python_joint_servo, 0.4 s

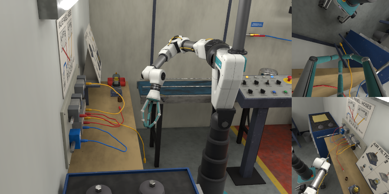R joints 76 69 -103 124 -101 39 142, 380 -95 866, 17 52 -84, -8 86 51, 14, tips 0 -14 199, 12 7 199, -11 6 200. Torso joints 388. Base. Camera 427 1265 1656, -2 -91 -41, -100 0 4
arm.servo_j([1.331, 1.197, -1.803, 2.168, -1.761, 0.683, 2.475])
arm.gripper.move(0.014)
arm.move_thumb(0.000, -0.014, 0.199)
arm.move_index(0.012, 0.007, 0.199)
arm.move_middle(-0.011, 0.006, 0.200)
torso.move(0.388)
base.move(0.000, 0.000, 0.000)

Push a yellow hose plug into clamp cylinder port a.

arm.servo_j([1.148, 1.185, -1.879, 2.024, -1.603, 0.392, 2.461])
arm.move_middle(-0.012, 0.007, 0.200)
